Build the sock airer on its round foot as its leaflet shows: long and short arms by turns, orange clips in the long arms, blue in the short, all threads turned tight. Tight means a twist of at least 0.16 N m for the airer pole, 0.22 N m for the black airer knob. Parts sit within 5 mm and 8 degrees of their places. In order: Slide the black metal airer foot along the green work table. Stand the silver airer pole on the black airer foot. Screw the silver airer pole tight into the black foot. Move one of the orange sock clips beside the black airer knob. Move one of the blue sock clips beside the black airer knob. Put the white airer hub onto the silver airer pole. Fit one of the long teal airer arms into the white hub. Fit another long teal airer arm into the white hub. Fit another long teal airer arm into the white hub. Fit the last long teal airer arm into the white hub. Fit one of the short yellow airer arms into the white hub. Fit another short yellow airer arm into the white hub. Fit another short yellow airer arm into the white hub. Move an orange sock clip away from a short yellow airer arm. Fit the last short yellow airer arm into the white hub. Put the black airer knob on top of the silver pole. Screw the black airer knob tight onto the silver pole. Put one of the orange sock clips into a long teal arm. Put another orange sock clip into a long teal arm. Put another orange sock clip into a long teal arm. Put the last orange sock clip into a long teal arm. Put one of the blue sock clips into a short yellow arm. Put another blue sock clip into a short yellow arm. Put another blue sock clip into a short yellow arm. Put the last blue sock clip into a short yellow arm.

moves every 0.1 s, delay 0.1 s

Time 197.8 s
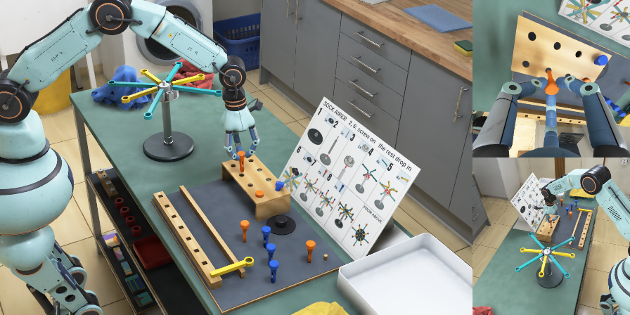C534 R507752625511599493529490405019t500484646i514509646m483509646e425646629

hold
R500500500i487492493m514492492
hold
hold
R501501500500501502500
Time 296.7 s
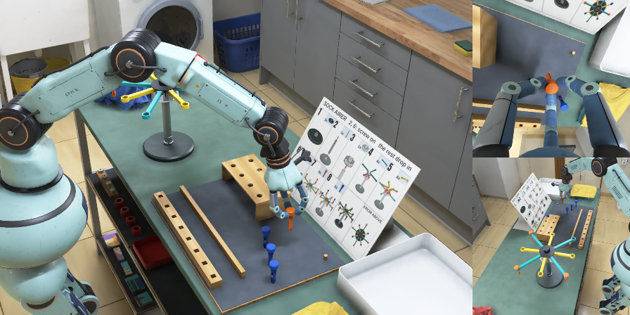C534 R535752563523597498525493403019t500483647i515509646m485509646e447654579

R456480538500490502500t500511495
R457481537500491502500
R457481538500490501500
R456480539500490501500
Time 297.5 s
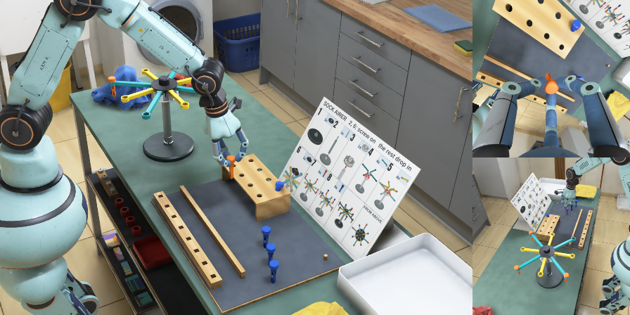C534 R497734596521598504552493415019t500483647i515509646m485509646e415623594

R456480538500489501500
R457480538500490501500
R457480538501490501500
R457481538501490501500
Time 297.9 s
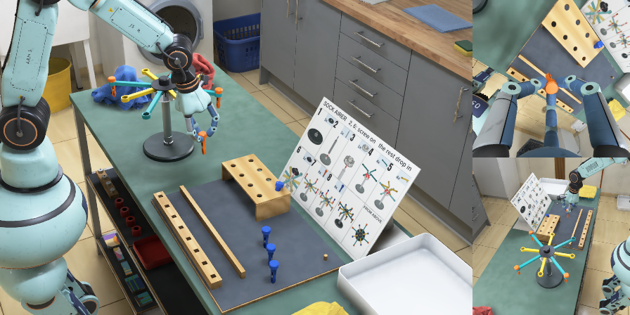C534 R477726612520598507564492424019t500483647i515509646m485509646e396615598

R456481538500490500500
R456481538500490500500
R456480538501490501500
R457481538501491501500
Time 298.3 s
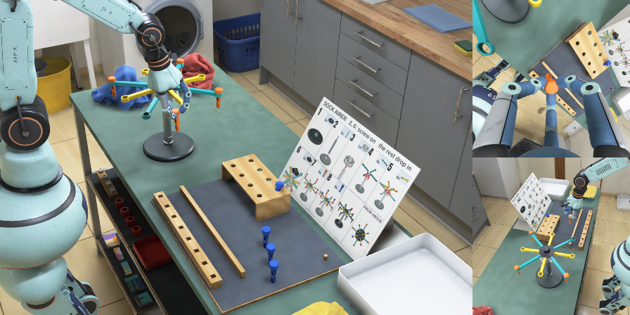C534 R458717629520597509575491434019t500483647i515509646m485509646e378612596

R457484538501490500500
R459489536501490500500
R468498528501492501500
R480506518501495501500
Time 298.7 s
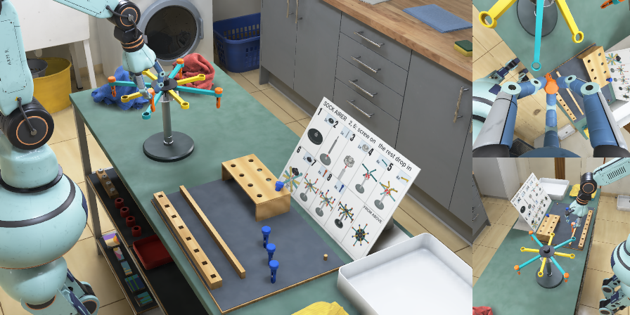C534 R440712644520597513583490445019t500483647i515509646m485509646e367611589

R491506509501497501500
R497502503t500510495i489493495m509494495
Rt500508496i491494496m507495496
hold
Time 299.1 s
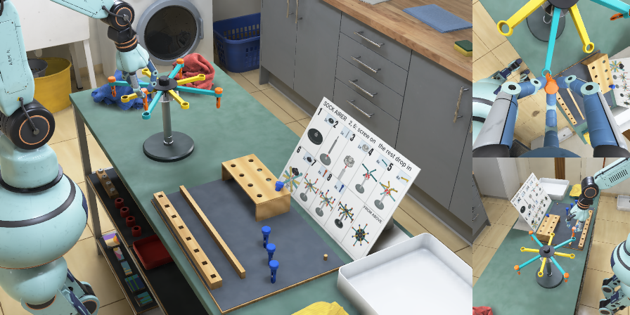C534 R436713647518597514585491448019t500483647i515509646m485509646e367611588

hold
R501503502499500503500
R502506502498500506500
R501509502
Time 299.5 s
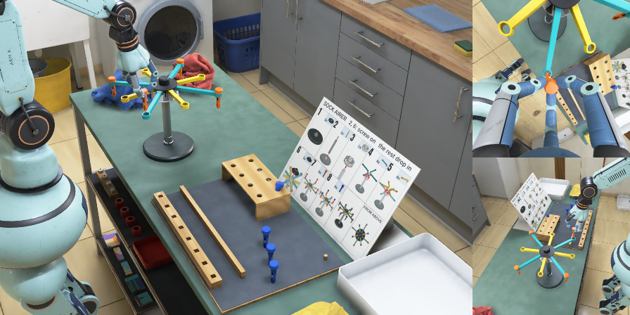C534 R436714648515598513585493448019t500483646i515509646m485509646e368611589

R501511501
R500514500
R500515500
R500517500
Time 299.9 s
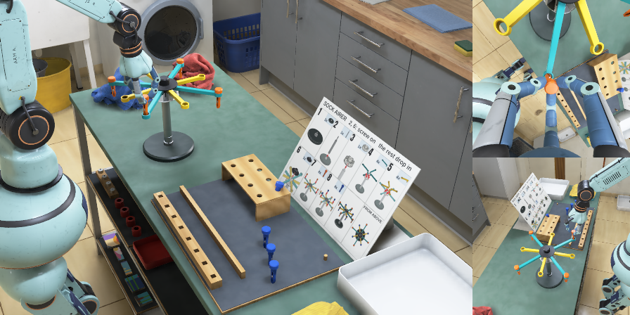C534 R437720648513598512585495448019t500483646i515509646m485509646e372611593

R500517500
R500515500
R500513499
R500511500
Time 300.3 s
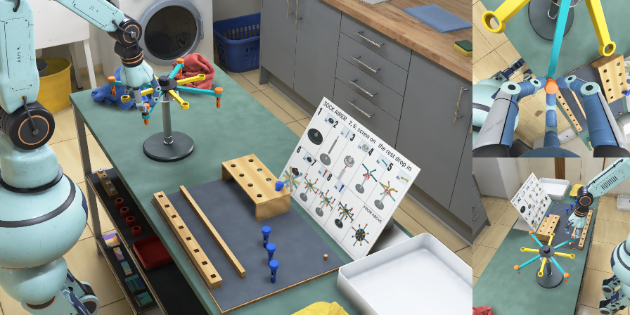C534 R437727648513598512585495448019t500483646i515509646m485509646e376611596

R500510500
hold
R500502500
hold
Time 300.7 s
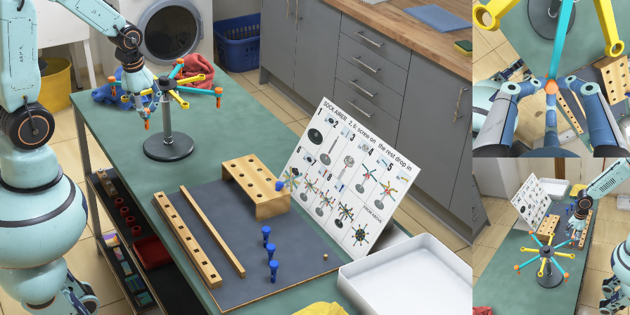C534 R437730648513598512585495448019t500483646i515510646m484509646e378612598

hold
Rt500506497i494495497m506496497
R500500501500501500500t500502499i498498499m502499499
Rt500499500i501501500m499501500
R500498500500499500500t500497500i503502500m497502500
R501489499499499501500t500495500i504502500m496502500
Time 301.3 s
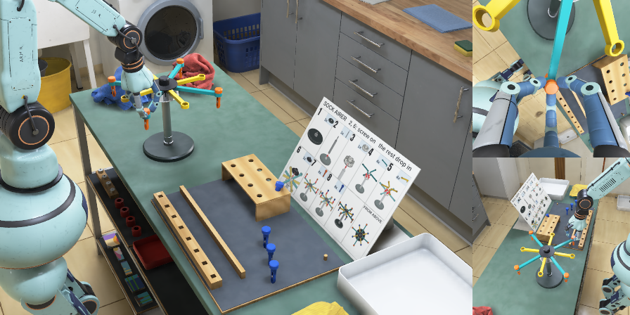C534 R437730648513598512585495448021t500482646i516510647m483509646e378612598

R504480497499501501500t500492500i507503500m494504500
R515480486500507502500t500494500i505502500m496503500
R526484475500514503500t500497500
R535495467500519504500
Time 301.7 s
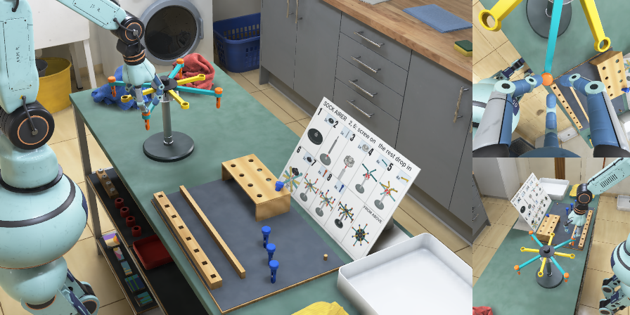C534 R440723645512599511583496445035t500474647i521513647m478512646e375611595

R540507463501521504500m500500501
R542515461500520503500
R541518462499519502500
R540519462499519502500
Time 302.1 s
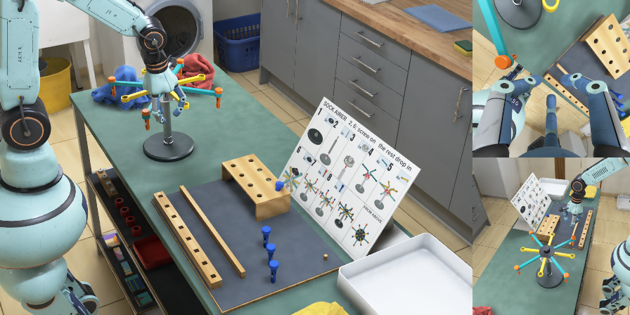C534 R456724630509599510564502423036t500474647i522513647m478513647e384612599

R540520462500520502500
R540520462500521502500
R540520462499520502500
R540521462499520502500
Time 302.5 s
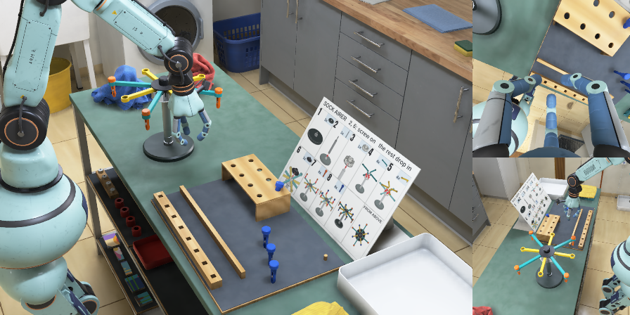C534 R473733613507599508538505408036t500474647i522513647m478513647e401617599

R540521462499521502500
R540520462499521502500
R540520462499521502500
R540520462499521502500
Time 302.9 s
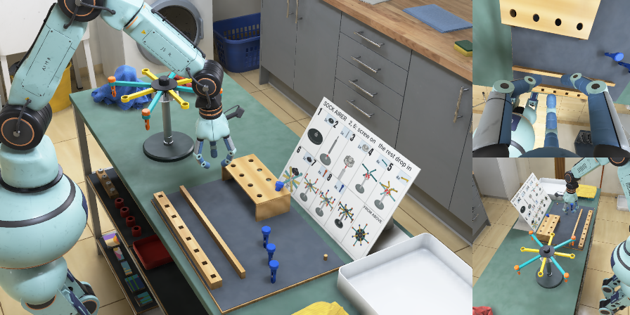C534 R491741597504600506508505400036t500474647i522513647m478513647e419626595

R540521463498520501500
R540521463498520501500
R540520463499521501500
R538521464499520501500
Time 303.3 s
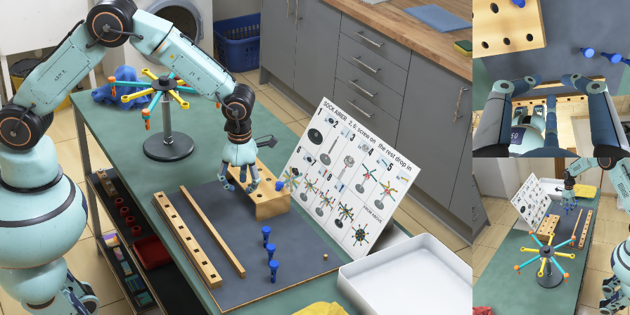C534 R508750580502600503477504403036t500474647i522513647m478513647e435639588

R535523467498518501500
R524523477498513501500
R513522488498507501500
R505514496
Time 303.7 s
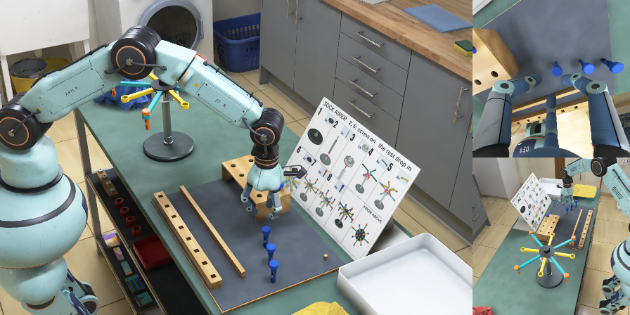C534 R522759566500600501452501412036t500474647i522513647m478513647e447655581

hold
hold
hold
hold
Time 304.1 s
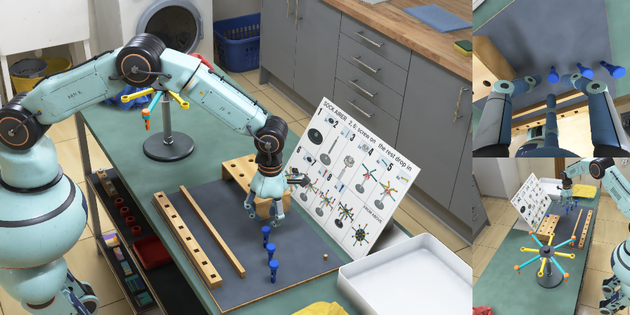C534 R523762565500600500451500413036t500474647i522513647m478513647e449658580

R498509498
R496517496500501499500
R497519497
R499516499
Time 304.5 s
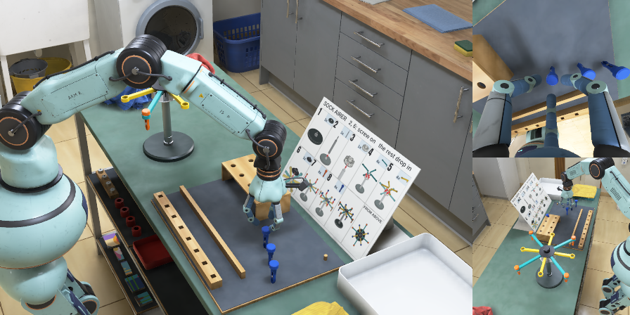C534 R523766565500600500450500413036t500474647i522513647m478513647e449659580

R500512500
R501506500
R500502500
hold
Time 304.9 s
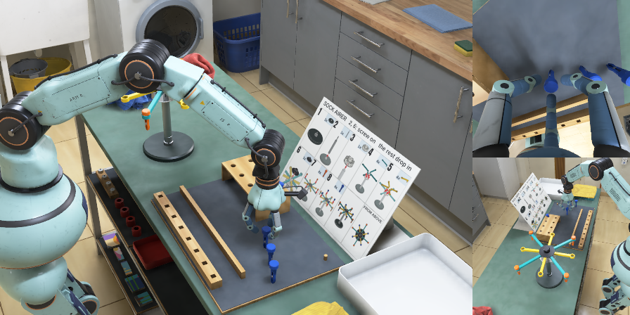C534 R522771564501600500450500413036t500474647i522513647m478513647e451661579

R500500500
hold
Rt500505500i496497500m505497500
hold
Rt500505500i496497500m505497500
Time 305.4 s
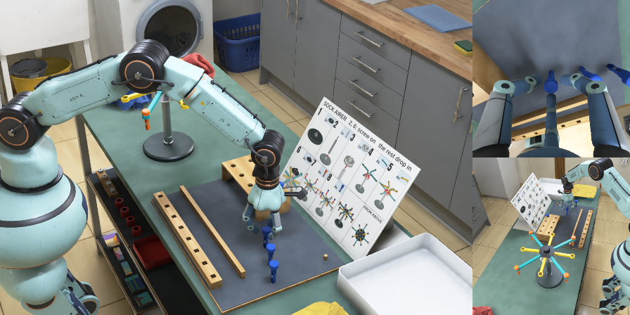C534 R522771564501600500450500413032t500476647i521512647m480512647e451661579

Rt500505500i495497500m505497500
Rt500505500m505497500
Rt500505500i495497500m505497500
Rt500502499i497499499m503498498
